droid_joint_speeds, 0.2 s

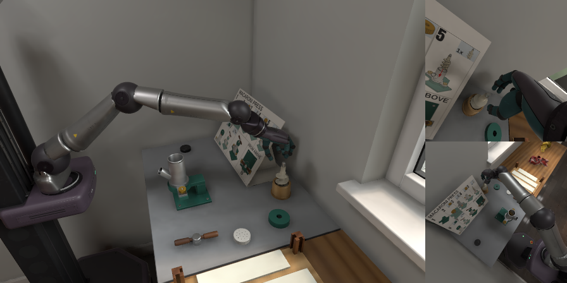R joints 8 58 -23 43 37 38 -25, 817 -191 181, 16 -2 -99, 98 -15 16, 36, tips 15 21 125, 23 72 125, 6 72 125, -10 40 66, -21 40 59. Torso joints 613. Base. Camera 403 -882 700, 22 84 -50, 96 -28 -5

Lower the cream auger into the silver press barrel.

[0.03, 0.22, -0.02, -0.29, -0.03, -0.02, 0.11, 0.62, 0.000, 0.000, 0.000, 0.000, 0.000, 0.000, 0.000, 0.000, 0.000, 0.000, 0.000, 0.000, 0.000, 0.000, 0.000, 0.000, 0.000, 0.000, 0.00]
